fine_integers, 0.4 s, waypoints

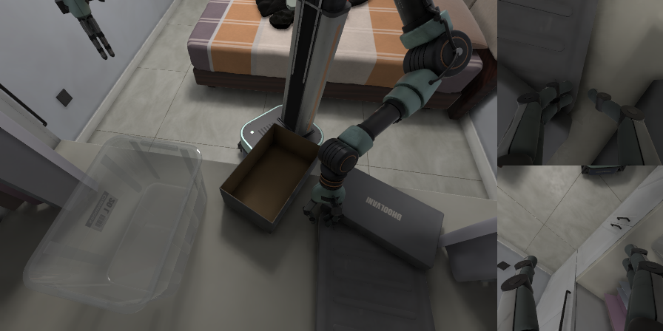R 657 -237 314, 0 0 -100, 0 100 0, 126, tips 0 -75 146, 12 74 147, -12 74 147. L 377 589 49, 23 31 -92, 81 -58 0, 22, tips 0 20 145, 12 -19 147, -12 -19 147. Camera 659 647 731, -27 -43 -86, -82 57 -3
65679,-23660,31426,1,-31395,33,12610,0,-7488,14559,1152,7362,14675,-1152,7362,14674,37729,58879,4882,-25960,-13354,-5241,2209,0,1998,14530,1152,-1902,14667,-1151,-1939,14689

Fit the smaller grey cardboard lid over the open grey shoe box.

65634,-23687,31435,-2,-31407,18,12610,0,-7487,14560,1152,7360,14675,-1152,7360,14675,33562,56480,4758,-25784,-14136,-4635,2226,0,1945,14525,1152,-1912,14662,-1151,-1982,14687
